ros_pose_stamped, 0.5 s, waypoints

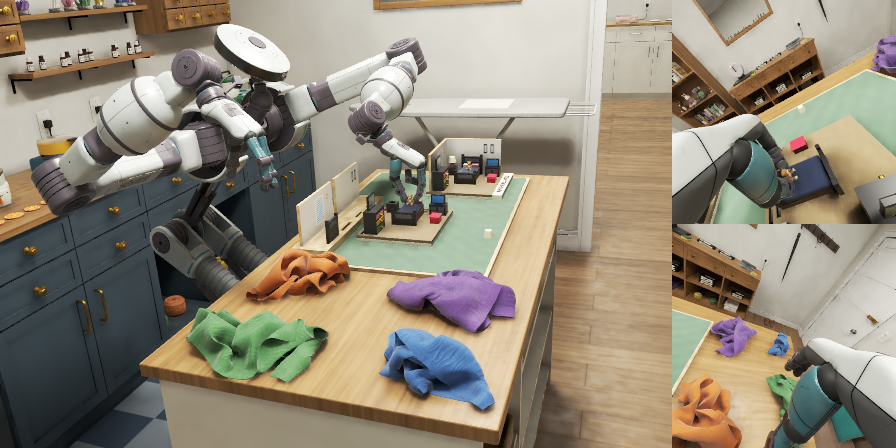R 523 -605 300, 1 1 -100, 93 -36 1, 119, tips 21 -14 152, 30 130 154, 6 130 155. L 674 -42 91, 2 -2 -100, -98 -21 -2, 3, tips 22 -42 153, 24 -76 154, 9 -55 79. Base. Camera 1311 -1730 670, -44 83 -34, 90 44 -7
right_pose: {position: {x: 0.5231, y: -0.6047, z: 0.3002}, orientation: {x: 0.824, y: 0.566, z: 0.006, w: 0.000}}
right_gripper: {position: 0.1190}
right_thumb: {thumb_x: 0.0213, thumb_y: -0.0136, thumb_z: 0.1519}
right_index: {index_x: 0.0299, index_y: 0.1296, index_z: 0.1536}
right_middle: {middle_x: 0.0058, middle_y: 0.1303, middle_z: 0.1545}
left_pose: {position: {x: 0.6741, y: -0.0421, z: 0.0906}, orientation: {x: -0.777, y: 0.630, z: -0.015, w: 0.000}}
left_gripper: {position: 0.0033}
left_thumb: {thumb_x: 0.0217, thumb_y: -0.0417, thumb_z: 0.1529}
left_index: {index_x: 0.0238, index_y: -0.0758, index_z: 0.1543}
left_middle: {middle_x: 0.0090, middle_y: -0.0550, middle_z: 0.0791}
base: {forward: 0.0000, left: 0.0000, turn_left: 0.000}

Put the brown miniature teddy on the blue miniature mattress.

right_pose: {position: {x: 0.5233, y: -0.6049, z: 0.2999}, orientation: {x: 0.824, y: 0.566, z: 0.006, w: 0.000}}
right_thumb: {thumb_x: 0.0212, thumb_y: -0.0135, thumb_z: 0.1519}
right_middle: {middle_x: 0.0057, middle_y: 0.1302, middle_z: 0.1545}
left_pose: {position: {x: 0.6742, y: -0.0430, z: 0.0785}, orientation: {x: -0.777, y: 0.629, z: -0.017, w: 0.000}}
left_gripper: {position: 0.0000}
left_thumb: {thumb_x: 0.0225, thumb_y: -0.0481, thumb_z: 0.1513}
left_index: {index_x: 0.0247, index_y: -0.0696, index_z: 0.1527}
left_middle: {middle_x: 0.0090, middle_y: -0.0550, middle_z: 0.0790}
base: {forward: -0.0001, left: -0.0001, turn_left: 0.000}
